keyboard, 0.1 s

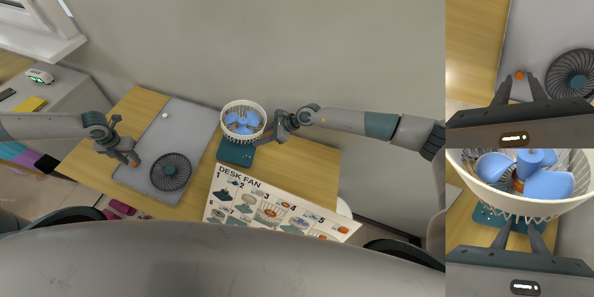R 157 686 443, -58 81 12, 20 0 98, 46. L -396 691 328, 0 100 0, 100 0 4, 43. Base. Head 6 60. Camera 1511, 0 87 50, 100 0 0

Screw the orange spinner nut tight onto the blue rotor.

L> f4 w1
